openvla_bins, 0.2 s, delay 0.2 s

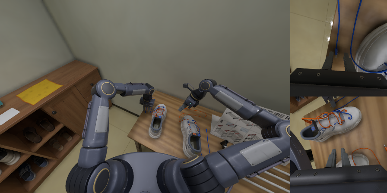R 244 85 662, -41 64 64, 56 -38 74, 13. L 12 115 831, -4 75 66, 96 22 -19, 28. Base. Head 0 49. Camera 1538, 0 -66 -75

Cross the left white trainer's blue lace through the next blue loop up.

128 128 128 128 127 128 29 128 128 128 128 128 128 65 128 128 128 128 128
